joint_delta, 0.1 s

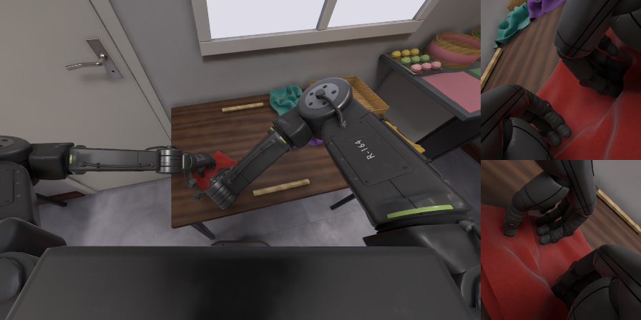R joints 89 -3 -127 114 39 -80 132, 365 61 775, 0 0 -100, 100 4 0, 25, tips 12 19 105, 18 57 106, 3 56 106, -10 56 102, -23 57 92. L joints 78 54 -115 122 31 -37 53, 419 128 774, 0 1 -100, -73 68 0, 30, tips 12 -14 105, 18 -57 105, 4 -56 105, -10 -56 103, -23 -58 92. Torso joints 680. Base. Head 0 58. Camera 120 1 1336, 53 0 -85, 0 -100 0

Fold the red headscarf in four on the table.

R497499497497497500501475t503522493i499486496m500493497r500492500l500493500 L495499501496495503503482t502482496i500508498m500503498r500504500l500504500 B500500500 E500500
